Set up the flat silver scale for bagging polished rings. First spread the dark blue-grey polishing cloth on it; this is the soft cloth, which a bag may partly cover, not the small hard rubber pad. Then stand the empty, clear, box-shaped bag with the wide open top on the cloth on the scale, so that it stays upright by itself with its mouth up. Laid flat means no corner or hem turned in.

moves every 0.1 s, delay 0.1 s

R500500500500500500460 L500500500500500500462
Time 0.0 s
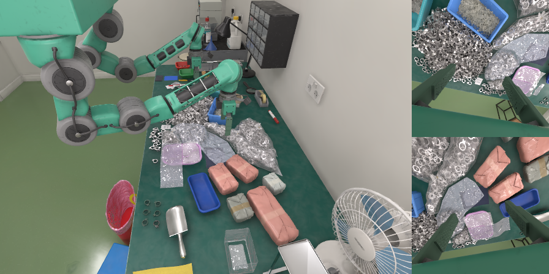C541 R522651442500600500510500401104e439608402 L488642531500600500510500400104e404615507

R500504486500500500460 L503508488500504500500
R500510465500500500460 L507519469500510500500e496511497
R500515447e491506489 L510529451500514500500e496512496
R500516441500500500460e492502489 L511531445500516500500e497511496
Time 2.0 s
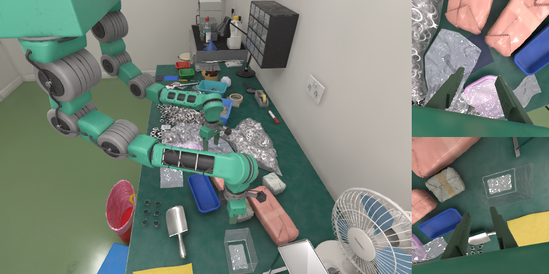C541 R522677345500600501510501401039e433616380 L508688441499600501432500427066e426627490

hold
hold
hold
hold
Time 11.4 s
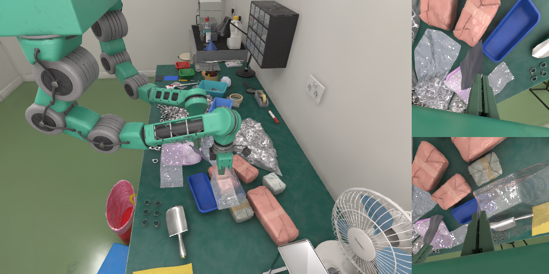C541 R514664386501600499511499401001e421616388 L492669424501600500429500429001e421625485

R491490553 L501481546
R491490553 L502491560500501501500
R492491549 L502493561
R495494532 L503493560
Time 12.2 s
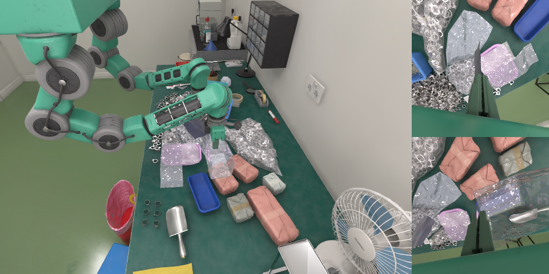C541 R510659412500600500511500401001e421618391 L493658465500600499428500430001e410622500

L503493563
L503494562
L503494561501501500500
L503494561
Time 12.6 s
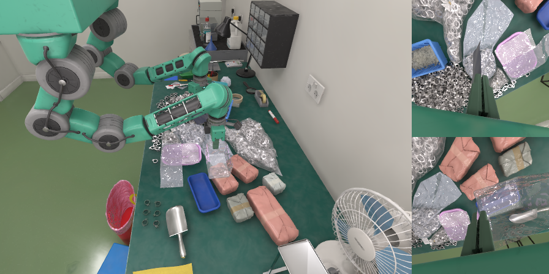C541 R510659412500600500511500401001e421618391 L494656489500600499428500430001e406621504

L503493562
L503493562
L503494562
L503493561501501500500
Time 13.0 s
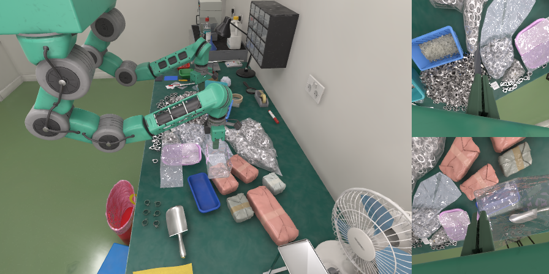C541 R510659412500600500511500401001e421618391 L496653512500600500428500431001e405619506

L503494562
L503493562
L503494562500501500500
L503492562
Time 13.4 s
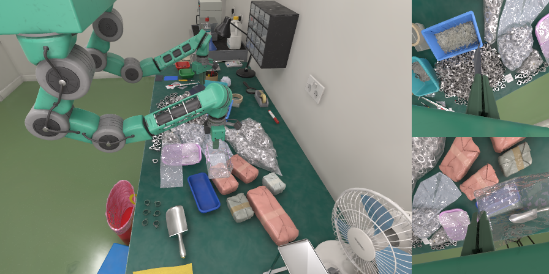C541 R510659412500600500511500401001e421618391 L497650536500600500427500432001e410616509

L503492561
L503493562
L503494558
L502495538
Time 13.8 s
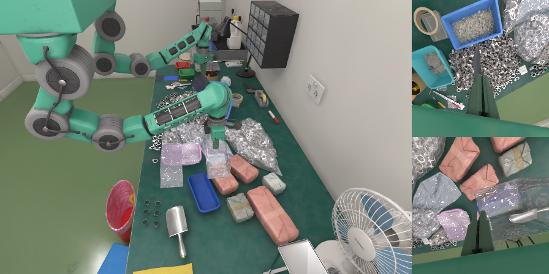C541 R510659412500600500511500401001e421618391 L498648560500600499426499432001e418613516

L501498516
L501501502501501500500
hold
L501499500
